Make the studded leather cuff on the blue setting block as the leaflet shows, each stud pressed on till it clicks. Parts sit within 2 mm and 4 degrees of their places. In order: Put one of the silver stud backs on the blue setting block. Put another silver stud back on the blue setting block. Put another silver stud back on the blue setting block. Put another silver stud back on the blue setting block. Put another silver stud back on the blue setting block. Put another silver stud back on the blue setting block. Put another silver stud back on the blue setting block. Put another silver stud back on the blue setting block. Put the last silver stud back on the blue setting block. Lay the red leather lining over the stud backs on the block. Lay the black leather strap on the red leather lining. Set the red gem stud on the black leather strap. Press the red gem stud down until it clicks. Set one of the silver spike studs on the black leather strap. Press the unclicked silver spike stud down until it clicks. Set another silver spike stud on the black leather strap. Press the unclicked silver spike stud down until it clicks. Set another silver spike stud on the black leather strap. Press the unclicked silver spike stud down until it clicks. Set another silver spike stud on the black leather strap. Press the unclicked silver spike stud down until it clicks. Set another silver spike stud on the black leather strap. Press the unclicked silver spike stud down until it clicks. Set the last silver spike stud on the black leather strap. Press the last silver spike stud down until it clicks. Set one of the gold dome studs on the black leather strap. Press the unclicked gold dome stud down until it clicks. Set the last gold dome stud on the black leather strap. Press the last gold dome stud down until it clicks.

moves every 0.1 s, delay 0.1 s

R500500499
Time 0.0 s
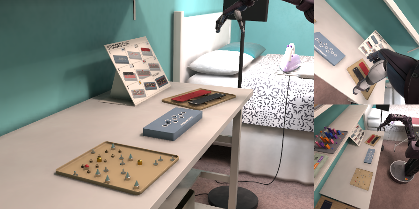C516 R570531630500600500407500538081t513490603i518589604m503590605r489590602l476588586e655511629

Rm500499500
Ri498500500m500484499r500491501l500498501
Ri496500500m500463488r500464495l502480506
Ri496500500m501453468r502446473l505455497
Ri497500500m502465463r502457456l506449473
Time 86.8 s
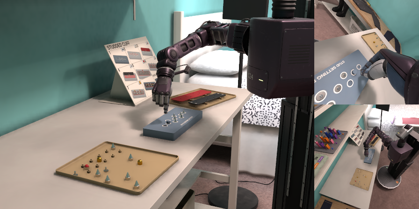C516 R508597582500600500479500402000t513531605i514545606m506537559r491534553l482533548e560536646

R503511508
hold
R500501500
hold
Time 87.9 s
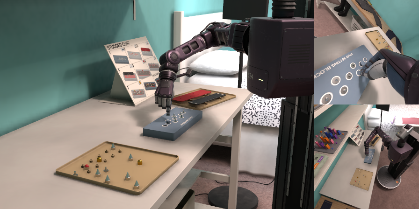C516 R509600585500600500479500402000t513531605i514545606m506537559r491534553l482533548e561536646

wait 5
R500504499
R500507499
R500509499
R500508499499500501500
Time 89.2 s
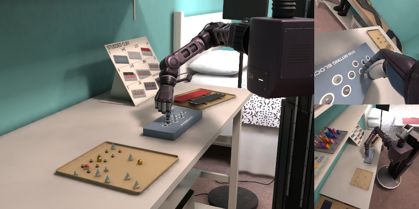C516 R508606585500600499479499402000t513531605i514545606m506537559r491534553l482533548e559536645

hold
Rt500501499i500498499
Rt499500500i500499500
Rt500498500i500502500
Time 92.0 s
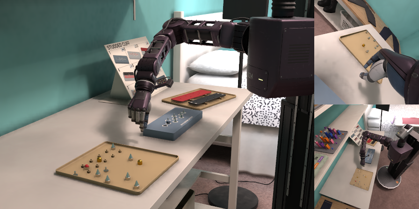C516 R486601541501600500471501404007t513525604i513553606m505537562r491534555l482533550e517531622

R477500452500503501500e471499455
R477500452500503501500
R477499452
R477500452499503501500
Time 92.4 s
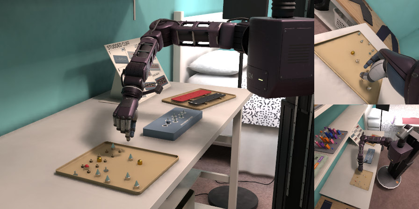C516 R475601519501600501467501406006t513526604i513553606m505537562r491534555l482533550e502531598

R477500453500503501500
R478501453500503501500
R480504457500502501500
R483509464500502501500e496511460
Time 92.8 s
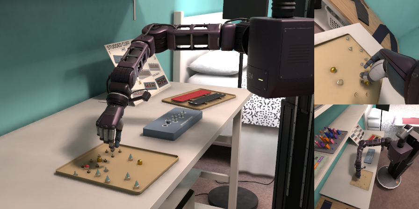C516 R467601502501600501464501407006t513526604i513553606m505537562r491534555l482533550e498533583

R488511476e499509472
R494511489500501501500
R497507497
hold
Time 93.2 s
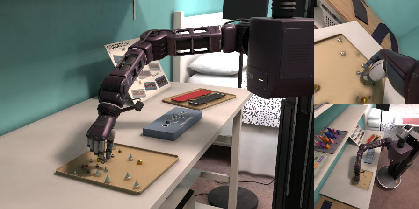C516 R463606493501600501462501407006t513526604i513553606m505537562r491534555l482533550e496537571

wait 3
R501499500
R502499500
R502499500
hold
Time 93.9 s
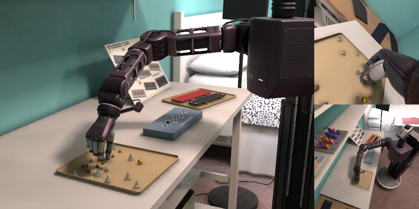C516 R462606493500600501462501407006t513526604i513553606m505537562r491534555l482533550e496538571

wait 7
R502499499
hold
hold
hold
hold
hold
hold
R501503499
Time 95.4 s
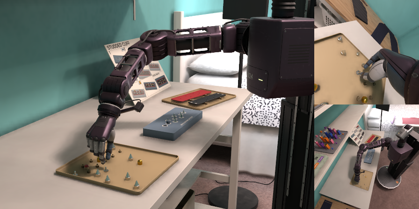C516 R463606493500600501462501407006t513526604i513553606m505537562r491534555l482533550e496538571

R501507499
R501510499499500500500
R501511499
R501510499
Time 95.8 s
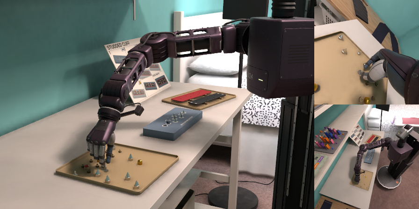C516 R463609493501600500462500407006t513526604i513553606m505537562r491534555l482533550e497540570

R501508499
hold
R501501500
hold
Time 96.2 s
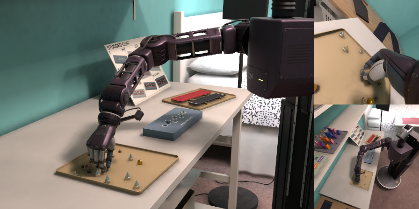C516 R463612493500600500462500407006t513526604i513553606m505537562r491534555l482533550e497542570

Rt500505500i501494500
hold
Rt500505500i501493500
Rt500505500i501493499
Rt500505500
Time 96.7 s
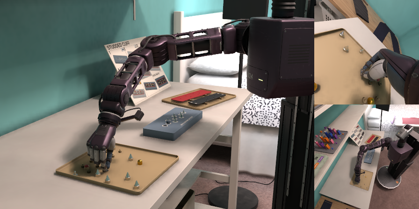C516 R463612493500600500462500407000t513530605i514547606m505537562r491534555l482533550e497542570

Rt500501500i500496499
Rt500503498i500495498m500499499r500500499l500500499
Rr500500498l500501498
Ri501496499m501500498
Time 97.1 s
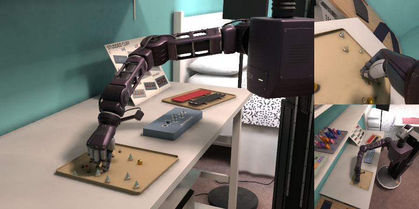C516 R462612493500600500462500407000t512531605i514545606m505537562r491534555l482533550e497542570

hold
hold
hold
R501493499
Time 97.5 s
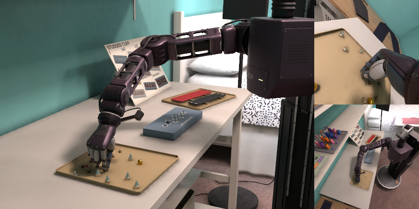C516 R463612493500600500462500407000t512531604i514544606m506537560r492534553l482534548e497542570

R501484500
R504472504
R508465511e499473519
R515468524e501472532
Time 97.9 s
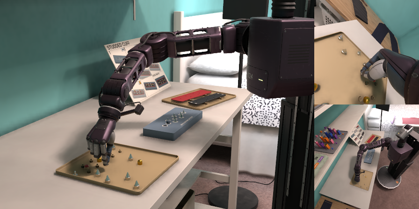C516 R463604494500600500462500407000t512531604i514544606m506537560r492534553l482534548e496535574

R521477537
R525488546
R527495549
R529499550e518493552
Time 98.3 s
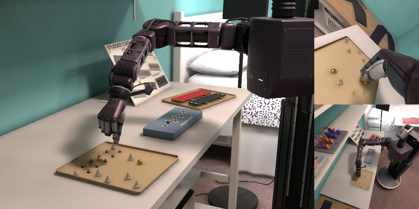C516 R472596510500600499462499407000t512531604i514544606m506537560r492534553l482534548e500529594

R529500550t502504499i500497499m500500499r500500499l501500499
R529501549
R529501550
R529500550
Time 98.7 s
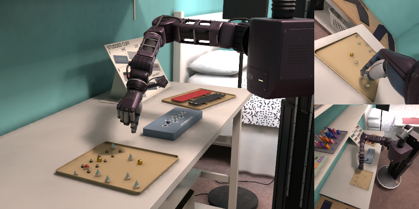C516 R482596528500600499462499407000t513530604i514544606m506537559r492534553l482533547e508528610

R529500551501500500500
R528500550
R528501550
R528501551
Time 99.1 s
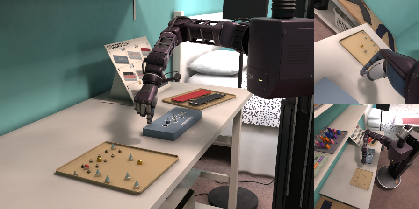C516 R493596549499600500462499408000t513530604i514544606m506537559r492534552l482533547e525530629

R528502550
R527505546
R523508541
R516512528
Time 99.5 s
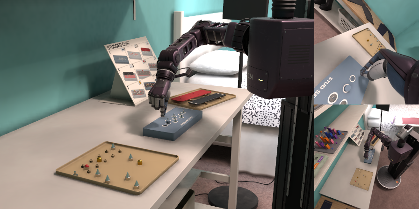C516 R504596569499600500462499408000t513530604i514544606m506537559r492534552l482533547e550535643

R508513514
R502509504t499504499
hold
hold
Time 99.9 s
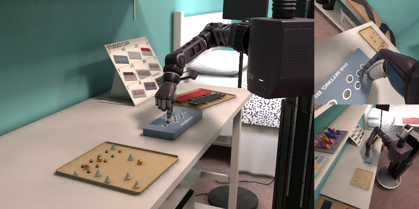C516 R509601577499600500462500407000t513530604i514543606m506537559r492534552l482533547e559536645

hold
hold
hold
R499500499
hold
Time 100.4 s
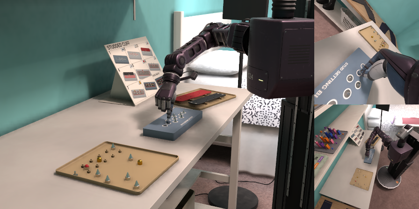C516 R509601577500600500462500407000t512530604i514543606m506537559r492534552l482533547e559536645

hold
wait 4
R500503498
R500506497
R499508497
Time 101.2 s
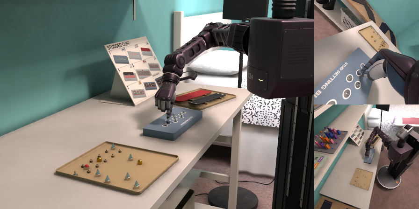C516 R509602577500600500462500407000t512530604i514543606m506537559r492534552l482533547e558536645

R499509498
R500508499
R501506499
R501503499
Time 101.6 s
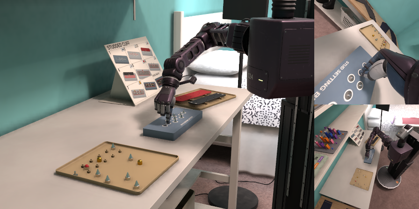C516 R508605577500600500462500407000t512530604i514543606m506537559r492534552l482533547e556536645

hold
R500500499
Rt501505499
hold
Rt501502500i500499500
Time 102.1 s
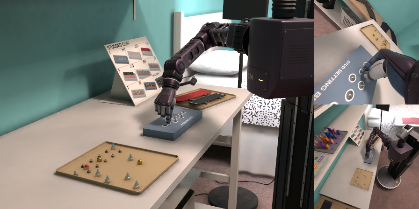C516 R508606577500600500462500407000t512530605i514543606m506537559r492534552l482533547e556536645

Rt500499500i500501500
Rt500498500i500502501
Rt500496499i500504500
Rt500492500i499511500m500500501r500500501l500500501
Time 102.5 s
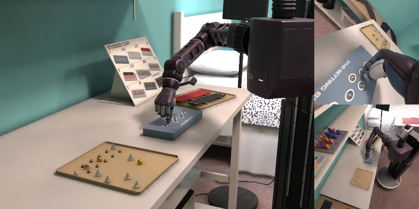C516 R508606577500600500462500407000t512529605i514545606m506537559r492534552l482533547e556536645

Rt500495500i499509500m500500502r500500502
Rt500498500m500500503
Rt500501500r500500502l500500501
Rl500500501
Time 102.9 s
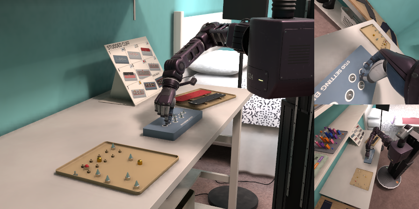C516 R508606577500600500462500407009t512524604i513554606m506537561r492534554l482533548e556536645

Ri500500499l500500501
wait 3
R500495499
R499490497500501500500
R494487489500504500500
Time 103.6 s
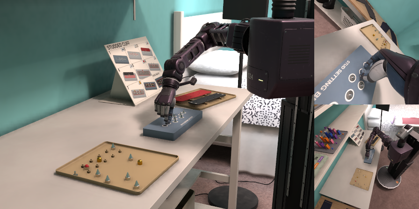C516 R508605577500600500462500407009t512524605i513554605m506537562r492534555l482533549e556536645

R487488480500508499500t500501500l500499501
R479493470500513499500t500504499i500498500m499500499r500500499l501500500
R473496462500516500500t500501500i499501500m499500501r500500501l500500501
R471498458500518500500t500503500i500498500m500500499r500500499l500500499
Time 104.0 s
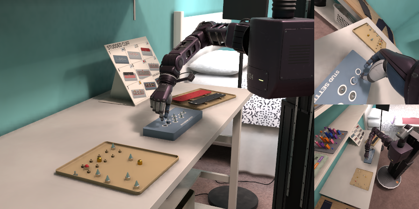C516 R502601568501600500449500414006t512526604i513554605m505537562r492534555l482533550e542534640

R471499456500518500500t500498500i500500501m500500501r500500501l500500501
R471500456500518501500
R470500456500519501500t500499500
R470500457500519501500i500500499
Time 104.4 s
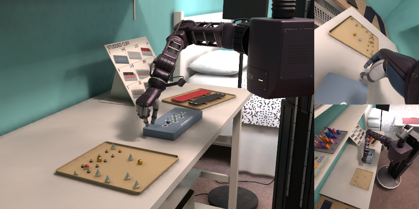C516 R489600550501600500429501429007t512525604i513554606m505537562r492534556l482533550e521534626

R470500457500519501500
R471500457500519501500
R471499457500519501500t500501500i499499500l500500499e470505450
R471500457500519501500t500503500i500498500m500500498r500500498e474503449
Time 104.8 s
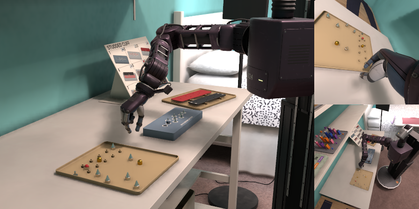C516 R477600533501600500413501451007t512526604i513553605m505537563r492534556l482533551e506536606

R470500457500519501500t501500500i500501500m500499500r500500499e478503446
R471500458500519500500t500499500i500500501
R471499458500519500500i500501500m500500501r500500501
R471500458501518501500
